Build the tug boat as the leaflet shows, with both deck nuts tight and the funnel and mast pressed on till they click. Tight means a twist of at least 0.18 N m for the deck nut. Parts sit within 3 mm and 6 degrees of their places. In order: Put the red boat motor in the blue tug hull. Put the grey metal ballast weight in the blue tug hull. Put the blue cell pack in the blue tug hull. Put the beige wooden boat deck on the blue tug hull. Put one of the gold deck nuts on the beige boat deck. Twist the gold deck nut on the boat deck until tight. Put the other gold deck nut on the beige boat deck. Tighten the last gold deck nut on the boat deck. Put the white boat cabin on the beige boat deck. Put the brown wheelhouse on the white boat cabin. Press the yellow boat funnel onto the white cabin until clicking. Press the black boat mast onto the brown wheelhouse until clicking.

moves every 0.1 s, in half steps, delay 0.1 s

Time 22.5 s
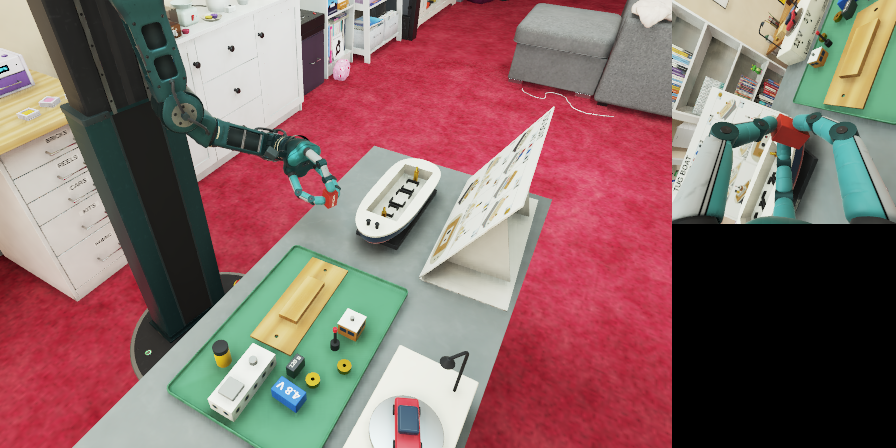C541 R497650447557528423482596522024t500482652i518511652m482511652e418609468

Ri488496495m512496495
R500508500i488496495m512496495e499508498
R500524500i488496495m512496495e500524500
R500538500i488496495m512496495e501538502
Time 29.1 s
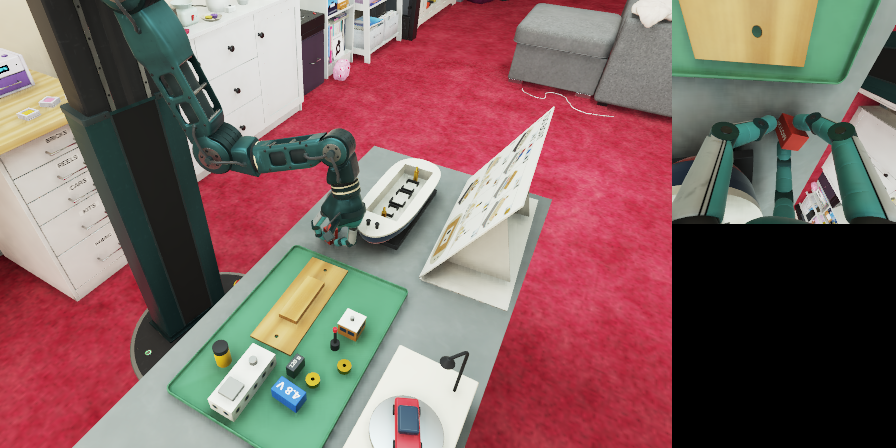C541 R500678443480595526442467575026t500482652i518511653m480512653e439628458

Rt500505500
Rt500505500
Rt500505500
Rt500505500
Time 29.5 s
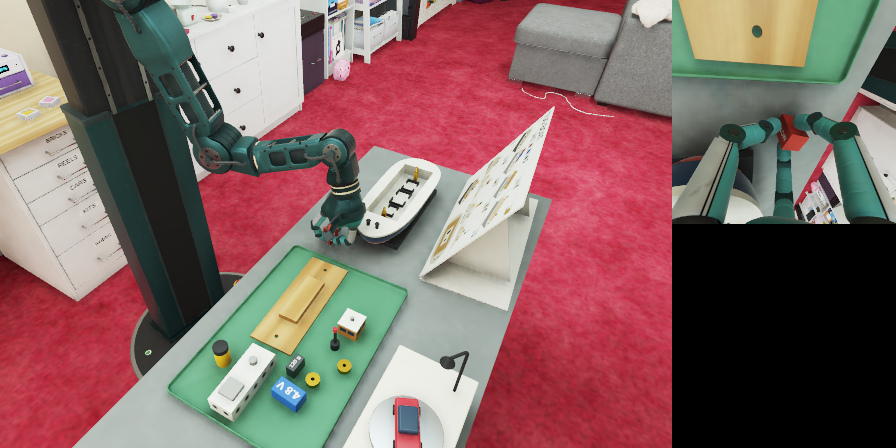C541 R500678443480595526442467575023t500488653i519511652m479512653e439628458

Rt500505500
Rt500502499i498499499m503498499
R500496500497498497500t500503497i494496497m507496497
R498490501493500495500t500506495i490494495m511494495
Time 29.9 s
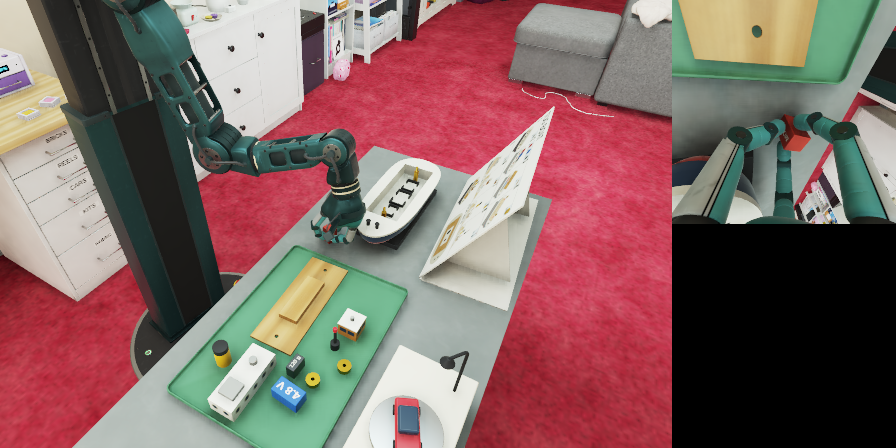C541 R500678443480595526442467575020t500493653i519511652m479512653e439628458

R497486503485500489500t500507496i489494495m511494495
R497486503478500482500
R494488505471502475500t500505498
R492488506464502470500t500504498
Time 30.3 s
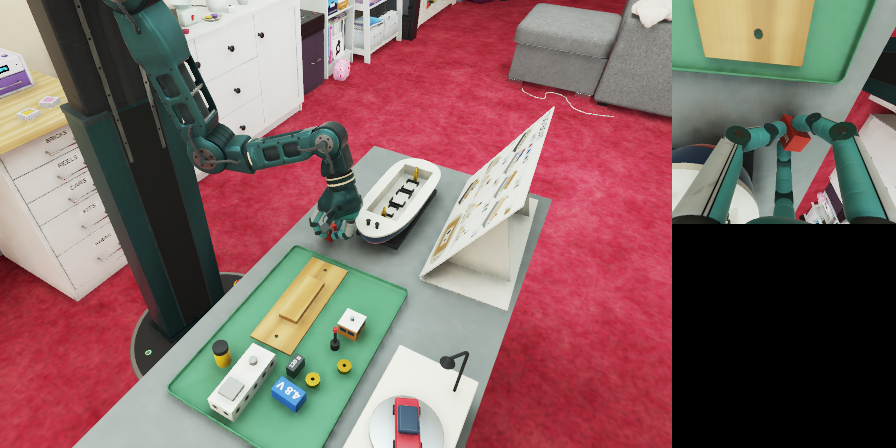C541 R500676443488598516440480577016t500494651i517510651m480511652e433630461

R491492508459502466500
R492496509458502465500
R491498508458502465500
R492498506457502463500
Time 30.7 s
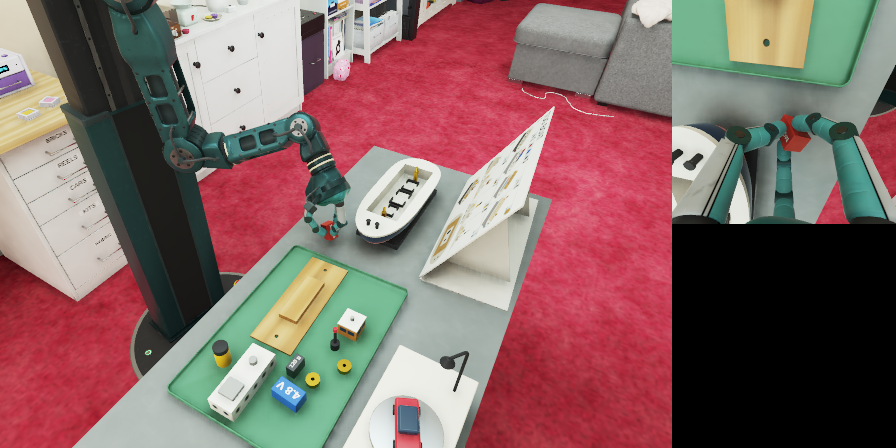C541 R499674444511599487441517579016t500494651i517510651m480511652e417632465

R492502506457502463500
R492504509459500464500
R492506509459500464500
R492506506457502463500
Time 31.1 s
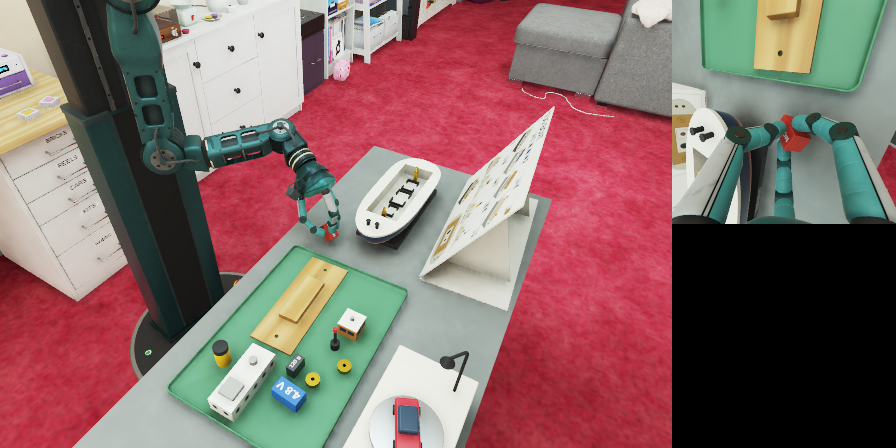C541 R498674445536583458451555567016t500494651i517510651m480511652e406632463

R492508506457502463500
R494510508461502465500
R495512507467502470500
R498512507472500476500
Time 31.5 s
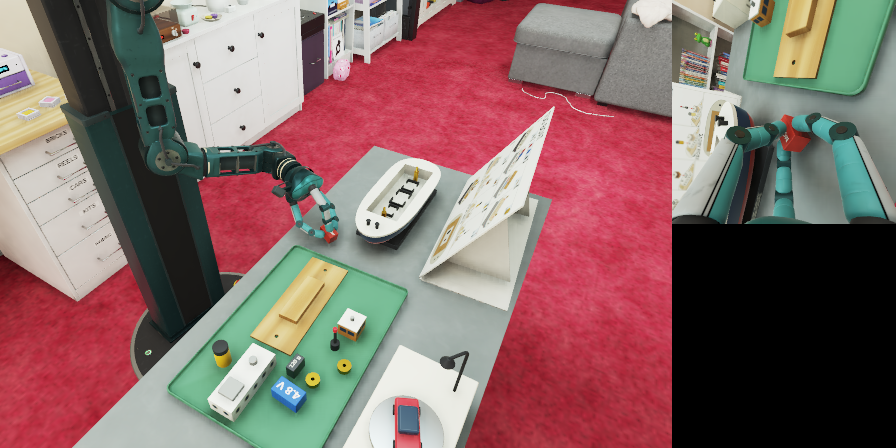C541 R497675446553555435470584546016t500494651i517510651m480511652e408632462

R498514504483500486500i490494495
R498512501491500492500
R499510498t500503498
R500508500
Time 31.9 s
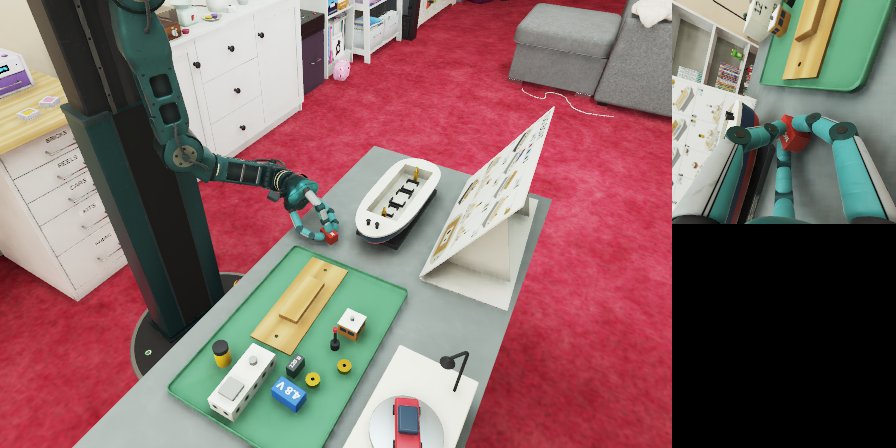C541 R497677447560537429481593533016t500494651i517510651m480511652e414632466

Ri490493495m510494495
R500502500i490494495
hold
Ri491493496
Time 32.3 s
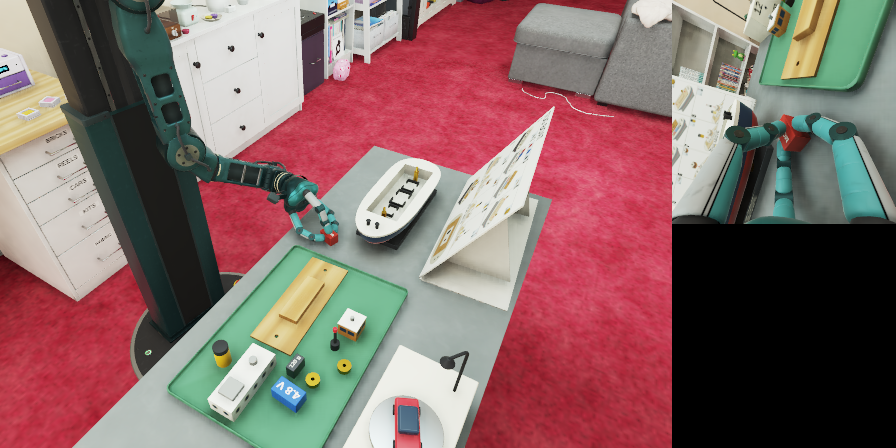C541 R497678447560537429482593533016t500494651i517510651m481511652e415632466

Rt500503499i492495497m508495497
Rt500501500i497498499m503498499
Rt500499500i501500500m499500500
R500500497i501501500
Rt500498500i502501500m499501500
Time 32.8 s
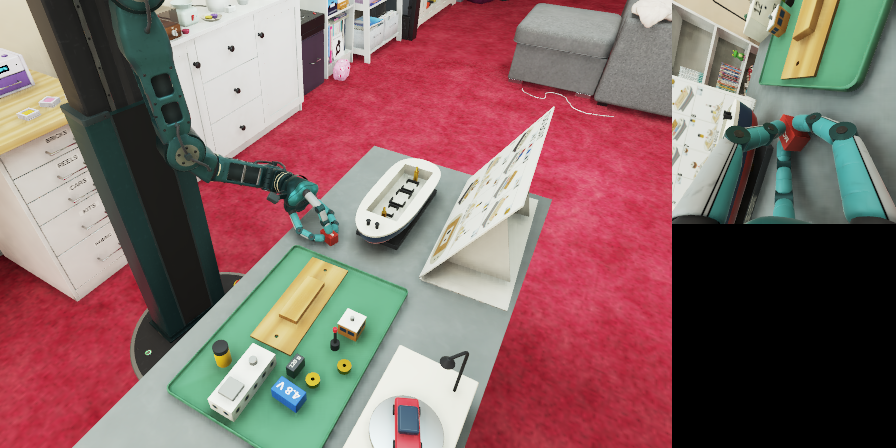C541 R497678447560537429482593533018t500493651i518510652m479512652e415632466

Rt500497500i502501500m498501500
R500500500t500493500i505503500m496502500
Rt500482501i510506500m490506500
Rt500483501i508504500m492504500
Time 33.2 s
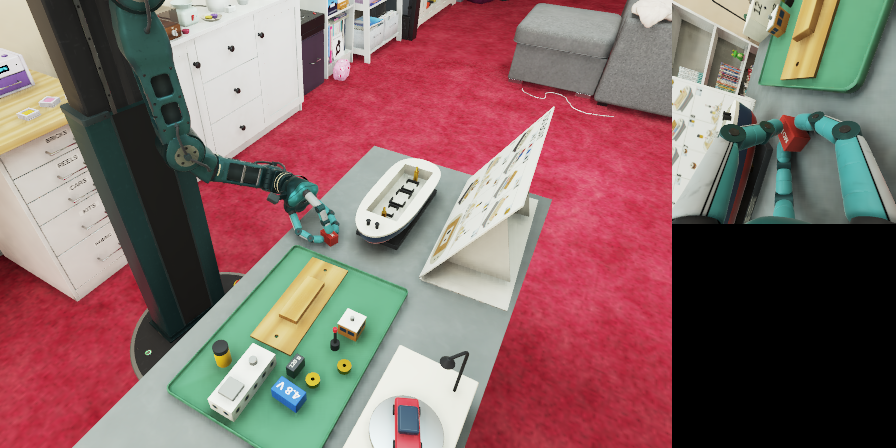C541 R496678447559537429481593533027t500488651i522512652m476514652e415632466

Rt500487501i504502500m496502500
Ri503502501m501500500
R502500499508500506500m503498500
R502496496517500514500i504502501m503498500
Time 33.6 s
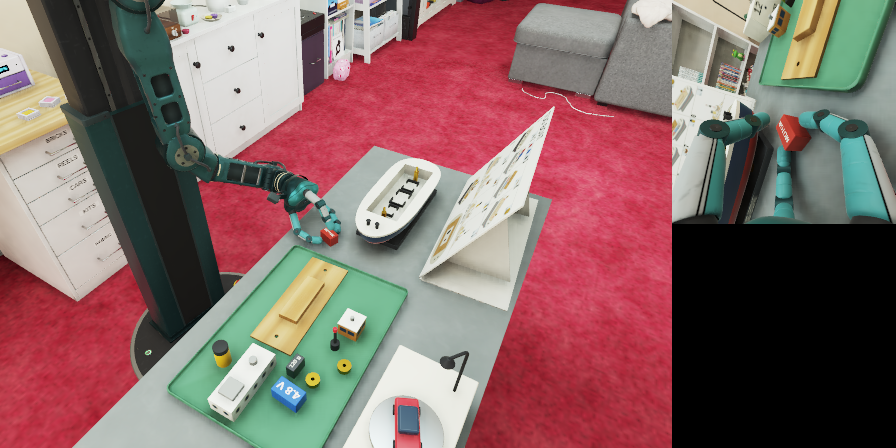C541 R497678447559538429481592533044t500472652i525515652m471517652e415632466

R503494495526500522500i504502501m503498500
R503492495533500527500i501500501
R506492495538498533500i497499500
R508494494541498536500i496498500
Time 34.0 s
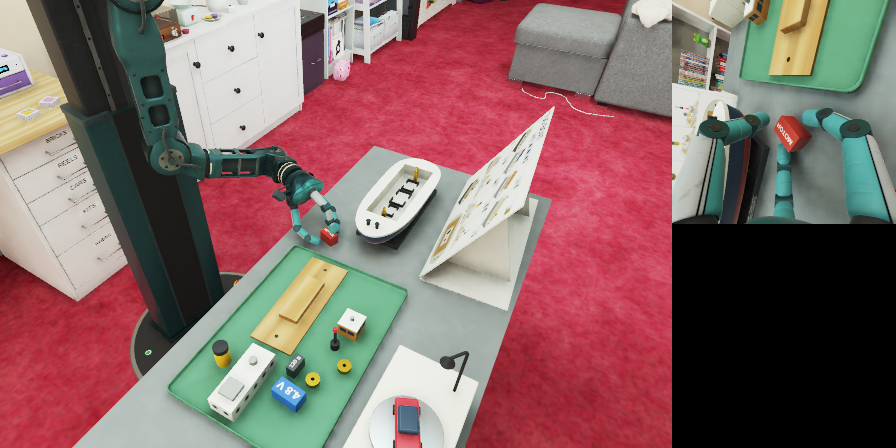C541 R497678446550562439466578552045t500472652i529517653m474515652e408632462

R508494494542498535500
R508496494542498535500
R508498494543498537500
R508500494542498538500
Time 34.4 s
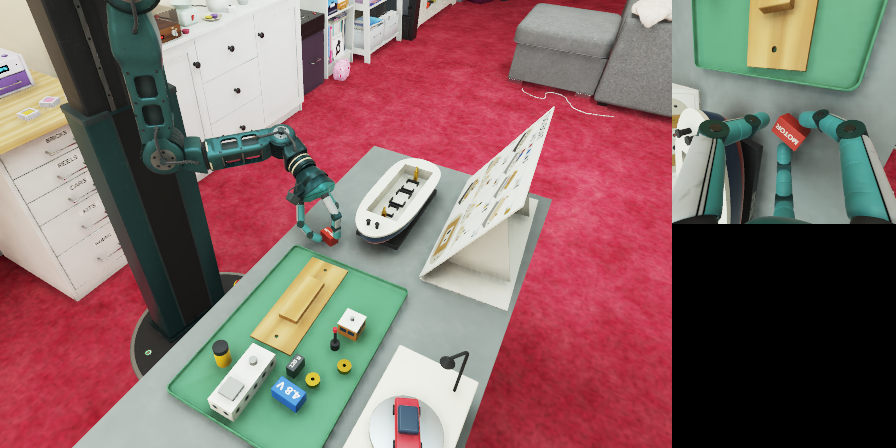C541 R498678445531588464448547571042t500472652i525515653m475515652e406632463

R506502495539498535500
R506504495537498532500
R505502496530498527500
R503502497522498521500
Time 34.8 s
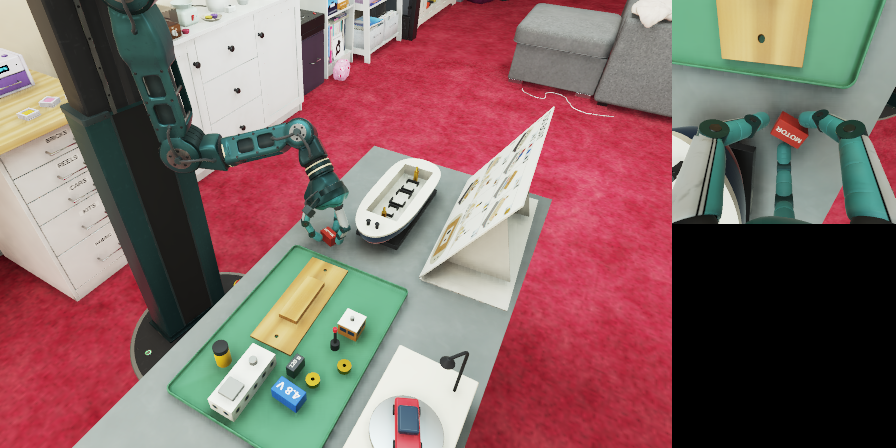C541 R499678445508599491439511579042t500472652i525514653m475515652e417632465

R502502499513498513500
hold
hold
hold
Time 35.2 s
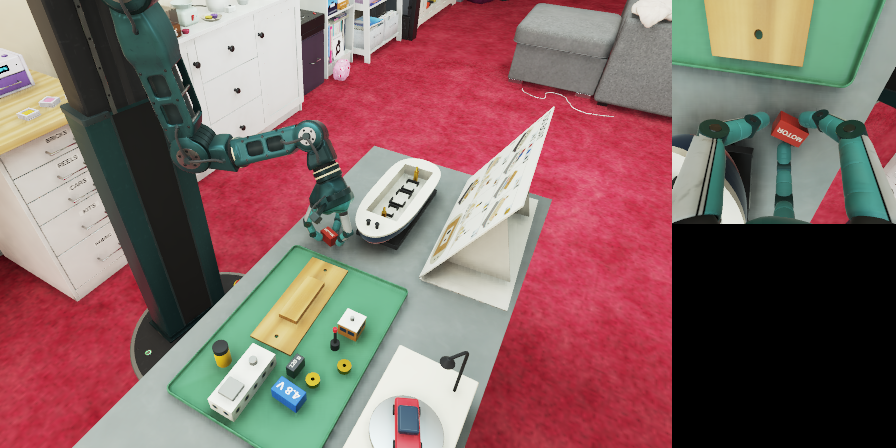C541 R499679445500600500438500579042t500472652i525514653m475515652e423632464

Rt500505500i495497500m504498500
R499502498t500510500i490495500m509495500
Rt500508500i493496500m507496500
Rt500503499i495497498m505497499
Rt500505497i492495495m508495496
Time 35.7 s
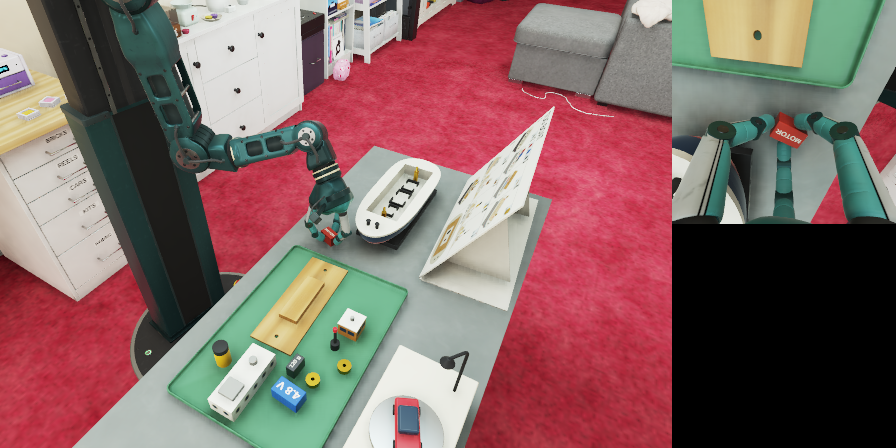C541 R499679444500600499438500579028t500479652i519511653m480512653e423632464

Rt500507496i489494494m511494494
Rt500507497m510494495
hold
Rt500505498
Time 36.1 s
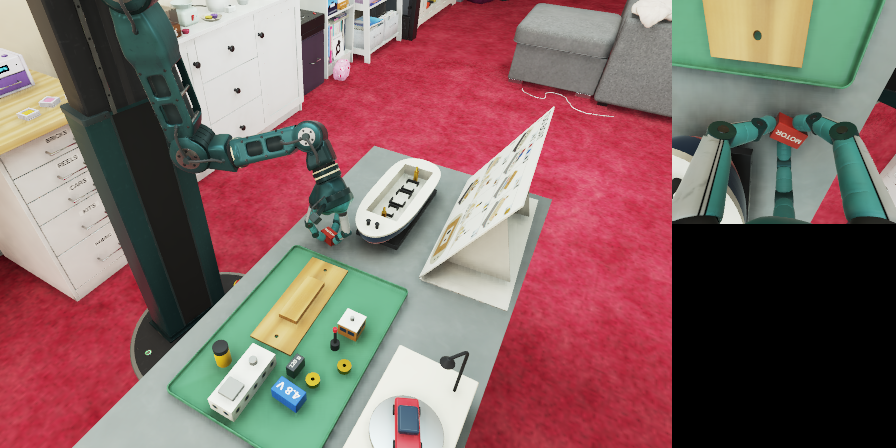C541 R499679444500600499438500579025t500481651i518510652m481511652e423632464

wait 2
R495496504500490500500
R491492510500478500500
R484492516502462499500
R480496519502448499500
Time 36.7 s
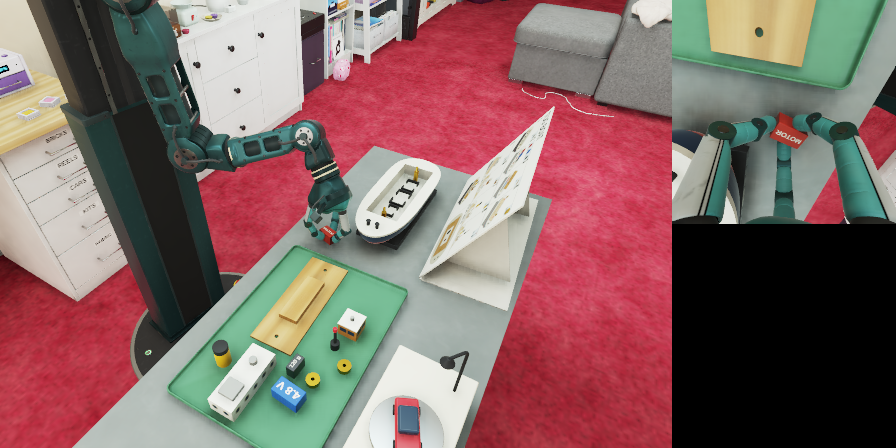C541 R498678445500600499432500574025t500481651i518510652m481511652e421632464

R478500518500448500500
R483504517500456500500
R491508510502472499500
R497508503
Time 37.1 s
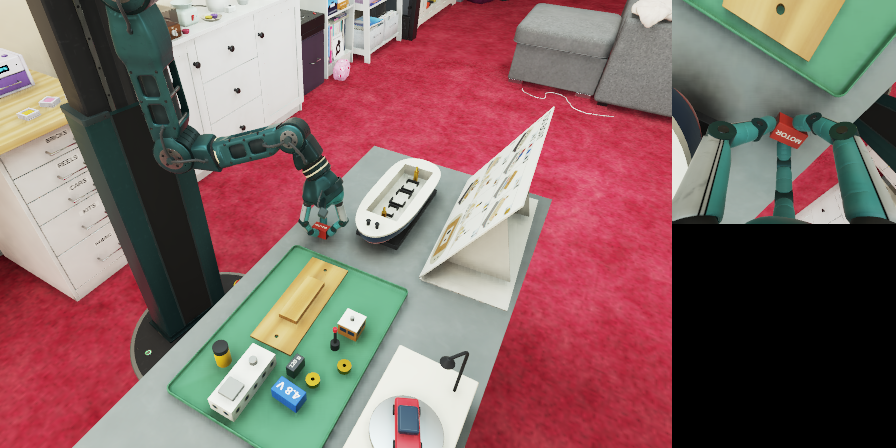C541 R494678449500600500411500545025t500481651i518510652m481511652e414632465

R500504500501500502500
R500500500
hold
hold
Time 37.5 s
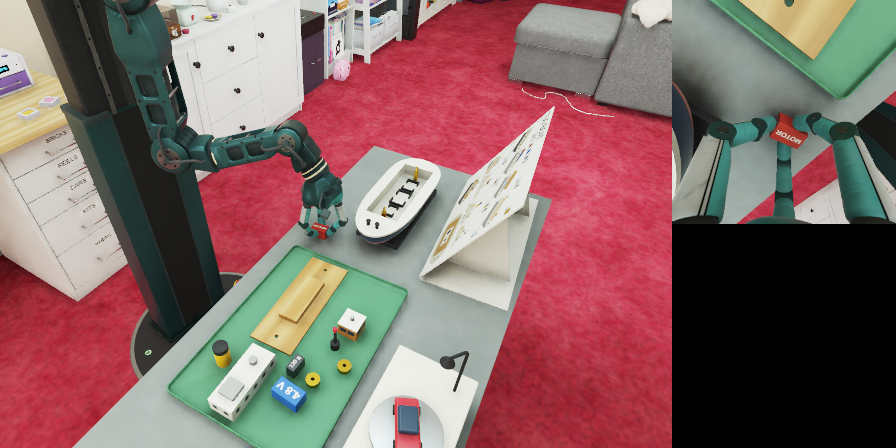C541 R494679450500600500409500542025t500481651i518510652m481511652e413632465

Rt500503499i495497498m505497498
Rt500499500i499500500m501500500
Ri501500500m499500500
Rt500498500i501501500m499501500
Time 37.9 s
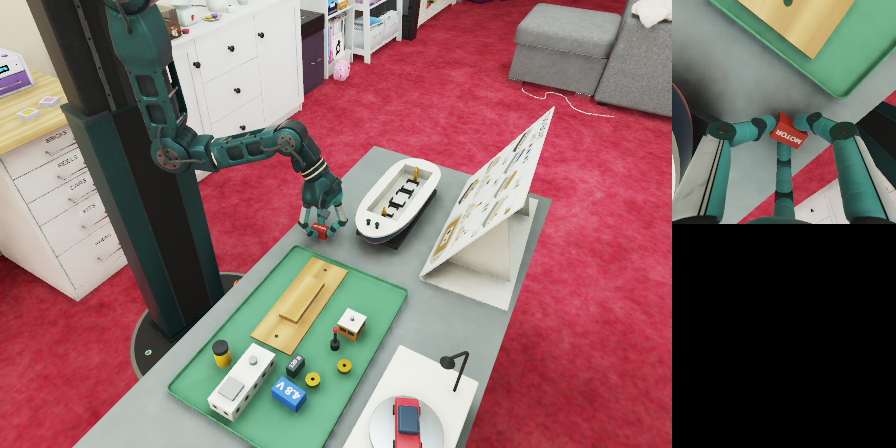C541 R494679450500600500409500542027t500480651i519511652m480511652e413632465

Rt500498500i502501500m498501500
Rt500497500i502501500m498501500
Rt500494501i506503500m495503500
Rt500494501
Rt500495501
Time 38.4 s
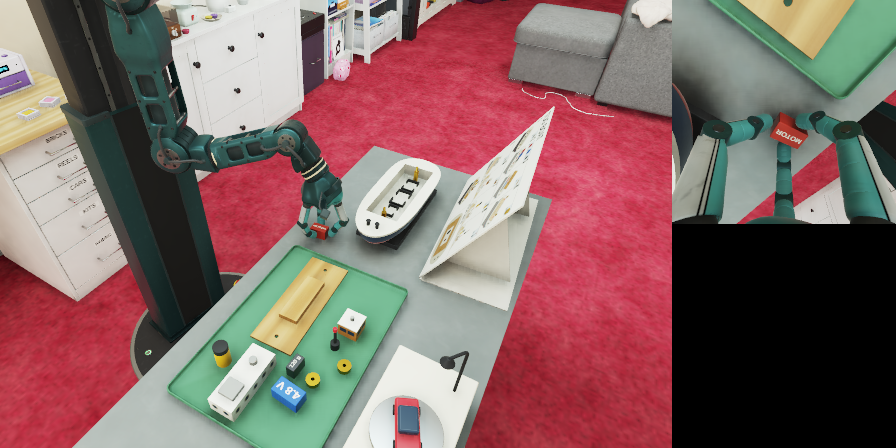C541 R494679450500600500409500542036t500475652i523513652m477514652e413632465

Rt500497500
Rt500498500
hold
R500494500
R500486500
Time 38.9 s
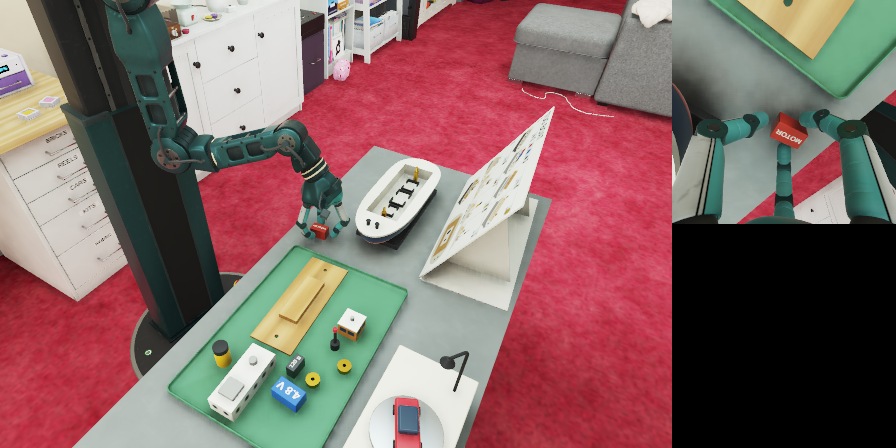C541 R494679450500600500409500542043t500470652i526515652m474515652e413632465

R500480500500502500500
R500476500500510500500
R498478501500522500500
R497486503500536500500
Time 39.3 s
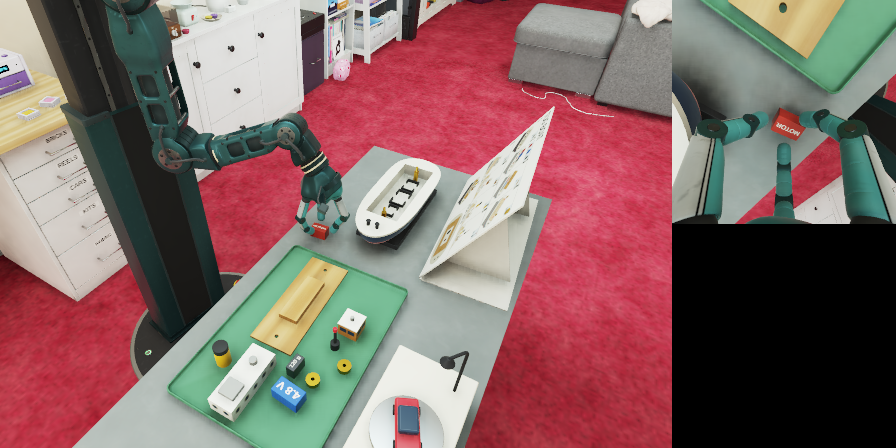C541 R493675450500600500411500546043t500470652i526515652m474515652e414632465

R495494504500548500500
R495498504500558500500
R494500502498562501500
R494500502498562501500
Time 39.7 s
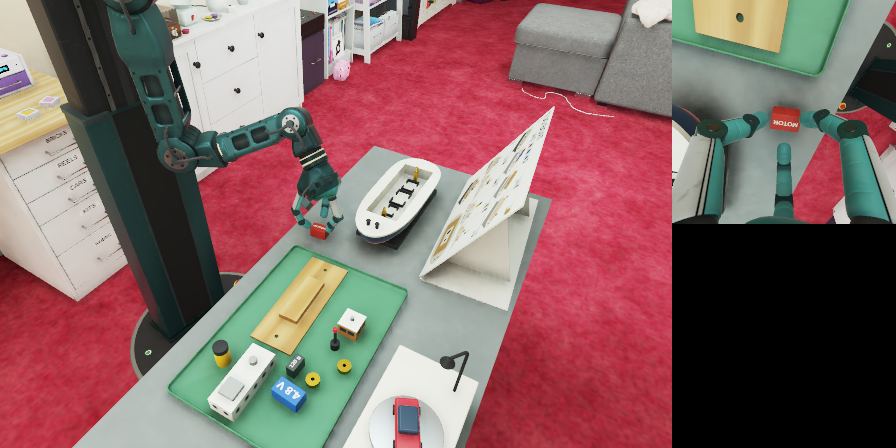C541 R492673450501600500434500576043t500470652i526515652m474515652e416632465

R495500504500560500500
R494502505500560500500
R495502504500554500500
R497500503500544500500
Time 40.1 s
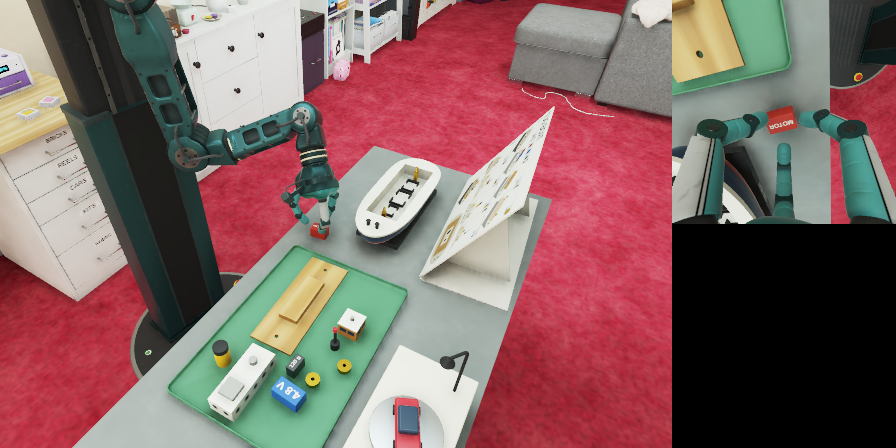C541 R491674451501600500473500596043t500470652i526515652m474515652e421632465

R497500500500528503500
R498500501500512503500
hold
hold
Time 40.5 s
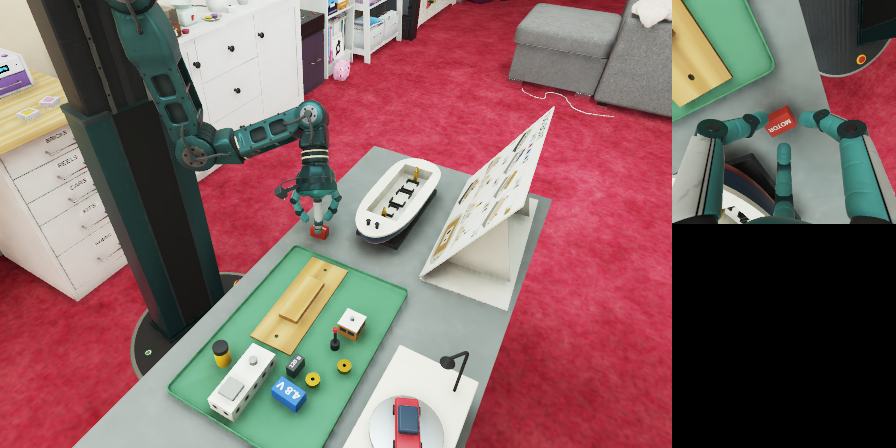C541 R491674452500600500491500600043t500470652i526515652m474515652e425631466

hold
R499512498
R499524498502502499500
R497526500
R497522500500500500500
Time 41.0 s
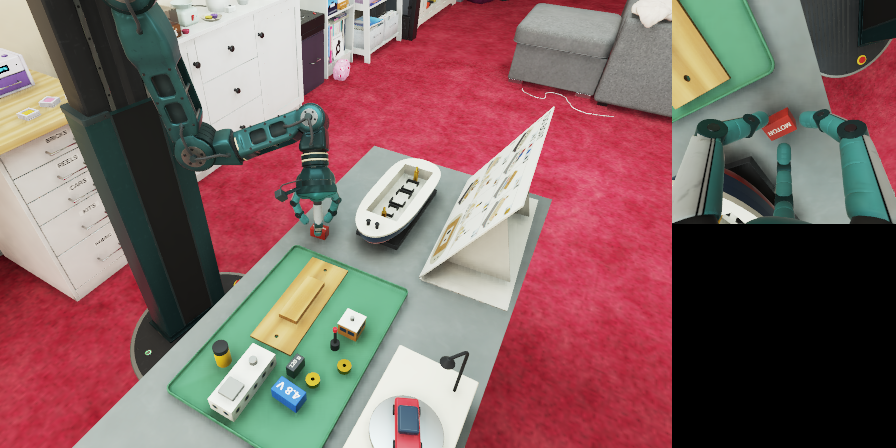C541 R490676451500600500491500600043t500470652i526515652m474515652e424632465

R500514500
hold
hold
hold
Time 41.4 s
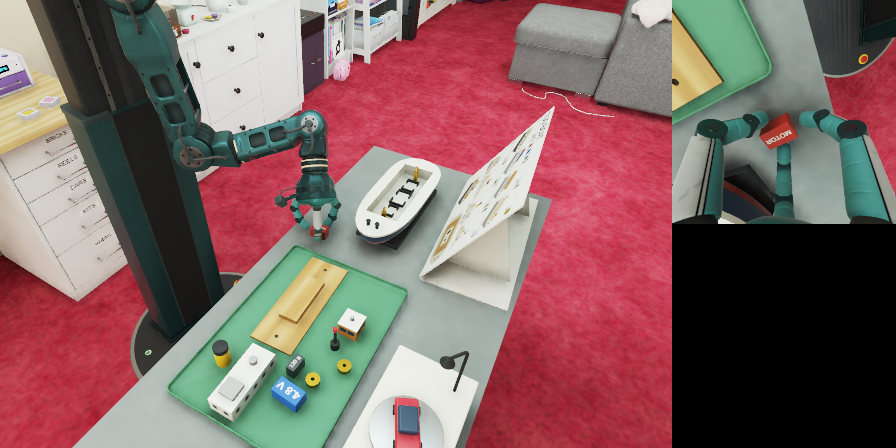C541 R490679451500600500491500600043t500470652i526515652m474515652e424632465

Rt500505500i496497500m504497500
Rt500511500i491495500m509495500
Rt500511500i490494500m510494500
Rt500502499i496498499m503498499
Rt500504498i494497497m507496497
